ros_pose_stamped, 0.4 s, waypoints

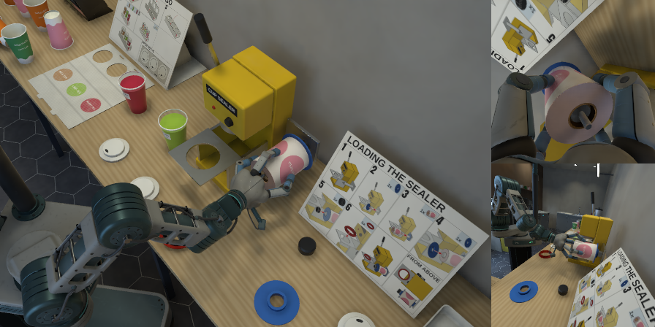R 603 331 173, 47 85 -24, -88 47 -5, 94, tips 0 -56 157, 59 0 157, 0 57 157, -55 0 157. Base. Camera 624 -417 1150, -8 61 -79, 99 14 1
pose: {position: {x: 0.6028, y: 0.3311, z: 0.1727}, orientation: {x: -0.419, y: 0.666, z: 0.299, w: 0.540}}
gripper: {position: 0.0943}
thumb: {thumb_x: 0.0000, thumb_y: -0.0562, thumb_z: 0.1570}
index: {index_x: 0.0591, index_y: 0.0000, index_z: 0.1571}
middle: {middle_x: 0.0000, middle_y: 0.0572, middle_z: 0.1573}
ring: {ring_x: -0.0546, ring_y: 0.0000, ring_z: 0.1573}
base: {forward: 0.0000, left: 0.0000, turn_left: 0.000}

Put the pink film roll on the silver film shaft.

pose: {position: {x: 0.6186, y: 0.3487, z: 0.1742}, orientation: {x: -0.417, y: 0.664, z: 0.298, w: 0.544}}
gripper: {position: 0.0798}
thumb: {thumb_x: 0.0000, thumb_y: -0.0316, thumb_z: 0.1514}
index: {index_x: 0.0271, index_y: -0.0030, index_z: 0.1501}
middle: {middle_x: -0.0040, middle_y: 0.0237, middle_z: 0.1487}
ring: {ring_x: -0.0166, ring_y: -0.0030, ring_z: 0.1448}
